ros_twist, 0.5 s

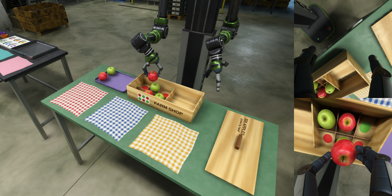R 461 -90 166, -5 7 -100, 29 -95 -8, 57, tips 0 -36 145, 12 38 147, -12 38 147. L 339 264 158, 0 0 -100, 69 72 0, 126, tips 0 75 145, 12 -74 147, -12 -74 147. Base. Camera 1309 396 772, -65 -41 -64, -53 85 0

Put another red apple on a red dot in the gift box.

right_twist: {linear: {x: -0.026, y: 0.141, z: -0.061}, angular: {x: 0.03, y: -0.01, z: 0.63}}
right_gripper: {position: 0.042}
right_thumb: {thumb_x: 0.000, thumb_y: 0.000, thumb_z: 0.000}
right_index: {index_x: 0.000, index_y: 0.000, index_z: 0.000}
right_middle: {middle_x: 0.000, middle_y: 0.000, middle_z: 0.000}
left_twist: {linear: {x: 0.000, y: 0.001, z: 0.000}, angular: {x: 0.00, y: 0.00, z: 0.00}}
left_gripper: {position: 0.126}
left_thumb: {thumb_x: 0.000, thumb_y: 0.000, thumb_z: 0.000}
left_index: {index_x: 0.000, index_y: 0.000, index_z: 0.000}
left_middle: {middle_x: 0.000, middle_y: 0.000, middle_z: 0.000}
cmd_vel: {linear: {x: 0.000, y: 0.000}, angular: {z: 0.000}}
